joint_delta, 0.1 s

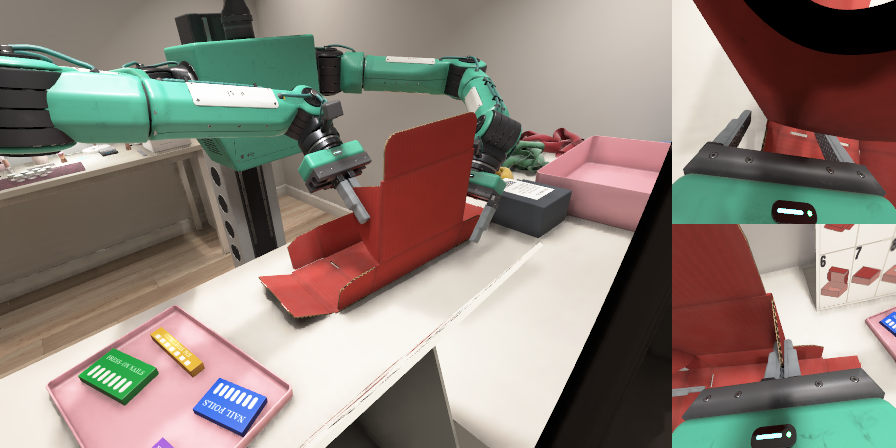R joints 98 36 -104 126 44 -84 100, 580 -114 937, 72 -4 -70, -5 -100 0, 3. L joints 81 42 -94 94 112 -54 -51, 612 101 831, -3 -60 -80, -100 4 1, 94. Torso joints 553. Base. Camera 940 -463 1184, -69 55 -46, 66 75 -9

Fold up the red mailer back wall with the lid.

R500498499497507500496501 L501498494500498508502500 T499
